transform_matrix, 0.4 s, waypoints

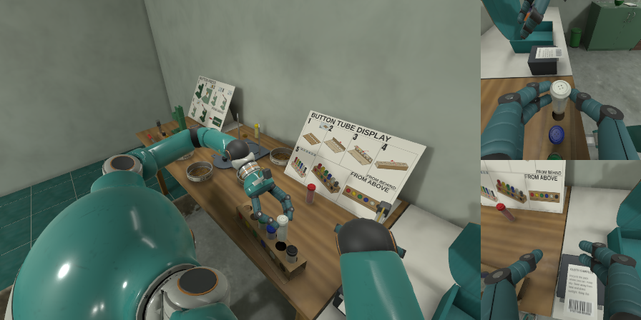R 463 -341 191, 66 13 -74, 20 -98 1, 55, tips 0 -37 145, 12 36 147, -12 36 147. L 381 -153 163, -6 -84 -53, -100 8 -2, 24, tips 0 20 146, 12 -21 147, -12 -21 146. Base. Camera 71 -423 646, 48 67 -57, 79 -61 -6
right matrix: 0.722 0.203 0.661 0.463 0.156 -0.979 0.130 -0.341 0.674 0.009 -0.739 0.191; gripper: 0.055; thumb: 0.000 -0.037 0.145; index: 0.012 0.036 0.147; middle: -0.012 0.036 0.147
left matrix: -0.059 -0.997 -0.058 0.381 -0.531 0.081 -0.844 -0.153 0.846 -0.019 -0.534 0.163; gripper: 0.024; thumb: 0.000 0.020 0.146; index: 0.012 -0.021 0.147; middle: -0.012 -0.021 0.146
base: 0.000 0.000 0.000

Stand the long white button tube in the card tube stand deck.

right matrix: 0.722 0.203 0.661 0.464 0.156 -0.979 0.130 -0.341 0.674 0.009 -0.739 0.191; gripper: 0.056; index: 0.012 0.035 0.147
left matrix: -0.057 -0.997 -0.060 0.382 -0.531 0.081 -0.844 -0.149 0.846 -0.016 -0.534 0.125; gripper: 0.009; thumb: 0.000 0.008 0.141; index: 0.012 -0.011 0.144; middle: -0.012 -0.013 0.144
